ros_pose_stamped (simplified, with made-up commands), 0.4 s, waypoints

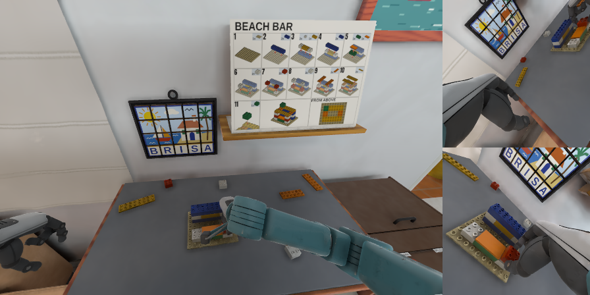R 439 -122 62, 0 0 -100, 99 -12 0, 15, tips 15 25 124, 15 65 125, 6 45 63. L 440 301 153, 0 0 -100, -91 42 0, 26, tips 15 -18 124, 15 -75 125, 6 -44 74. Base. Head -16 34. Camera 167 -24 547, 80 -23 -56, -28 -96 0
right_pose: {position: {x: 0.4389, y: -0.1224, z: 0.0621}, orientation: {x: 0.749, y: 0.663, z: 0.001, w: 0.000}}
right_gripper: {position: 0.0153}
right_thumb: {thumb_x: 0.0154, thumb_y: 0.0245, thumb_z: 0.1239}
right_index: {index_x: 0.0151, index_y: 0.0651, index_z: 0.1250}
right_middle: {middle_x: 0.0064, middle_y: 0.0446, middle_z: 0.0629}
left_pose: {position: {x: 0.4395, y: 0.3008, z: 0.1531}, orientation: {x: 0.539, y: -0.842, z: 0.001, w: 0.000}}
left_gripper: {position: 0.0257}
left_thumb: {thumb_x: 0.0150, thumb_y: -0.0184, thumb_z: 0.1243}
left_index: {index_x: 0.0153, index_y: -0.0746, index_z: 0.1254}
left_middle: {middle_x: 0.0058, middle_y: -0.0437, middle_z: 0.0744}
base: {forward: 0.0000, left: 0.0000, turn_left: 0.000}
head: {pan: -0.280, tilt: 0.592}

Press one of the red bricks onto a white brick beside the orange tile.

right_pose: {position: {x: 0.4379, y: -0.1222, z: 0.0639}, orientation: {x: 0.749, y: 0.663, z: 0.001, w: 0.000}}
right_gripper: {position: 0.0002}
right_thumb: {thumb_x: 0.0172, thumb_y: 0.0452, thumb_z: 0.1181}
right_index: {index_x: 0.0182, index_y: 0.0461, index_z: 0.1186}
right_middle: {middle_x: 0.0064, middle_y: 0.0447, middle_z: 0.0628}
left_pose: {position: {x: 0.4397, y: 0.3009, z: 0.1531}, orientation: {x: 0.539, y: -0.842, z: 0.001, w: 0.000}}
left_gripper: {position: 0.0256}
left_thumb: {thumb_x: 0.0152, thumb_y: -0.0179, thumb_z: 0.1243}
left_index: {index_x: 0.0151, index_y: -0.0745, index_z: 0.1253}
left_middle: {middle_x: 0.0057, middle_y: -0.0437, middle_z: 0.0746}
base: {forward: -0.0001, left: -0.0001, turn_left: 0.000}
head: {pan: -0.278, tilt: 0.592}
